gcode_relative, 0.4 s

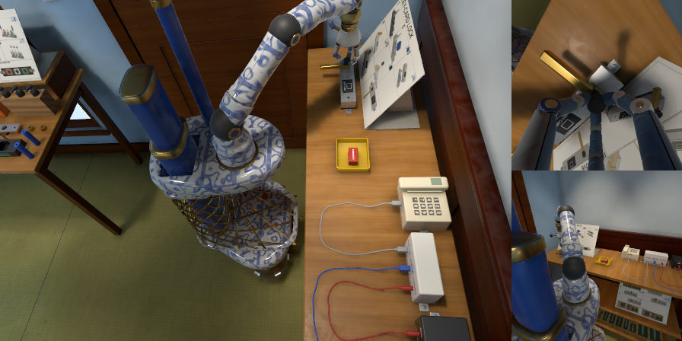R 476 399 85, 0 0 -100, 98 20 0, 21, tips 0 -19 146, 16 9 146, -16 8 146. Base. Camera 362 -739 1097, -18 52 -84, 98 8 -16

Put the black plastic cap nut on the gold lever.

G91 G1 X0.0 Y0.0 Z0.0 A0.0 B0.0 C-50.1 S5.9
M100 (index) 1.1 -0.5 0.7
